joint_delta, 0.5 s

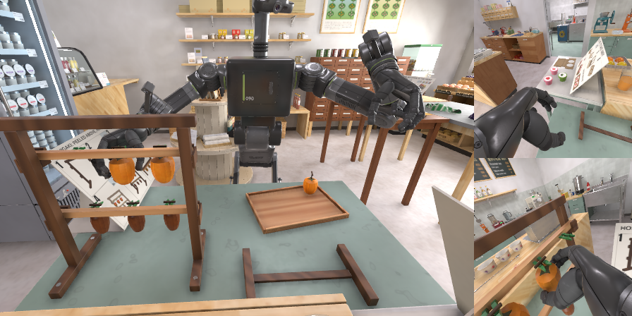R joints 46 47 -33 103 14 -65 116, 645 -318 260, 74 40 -54, 49 -87 3, 50, tips 15 13 124, 24 78 125, 6 78 125, -11 43 56, -22 42 51. L joints 60 51 -24 117 44 -103 86, 521 303 342, 36 -35 -86, -71 -71 0, 51, tips 15 -14 125, 24 -80 125, 6 -80 126, -10 -40 66, -21 -39 59. Torso joints 265. Base. Camera 1063 -20 491, -90 -7 -43, -8 100 -1

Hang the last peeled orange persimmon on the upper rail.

R484570526580570467493514t500494500i500507500m500509500r500498508l501497505 L499501501501500500500501t500500500i500500500r500500500l500500500 B500500500
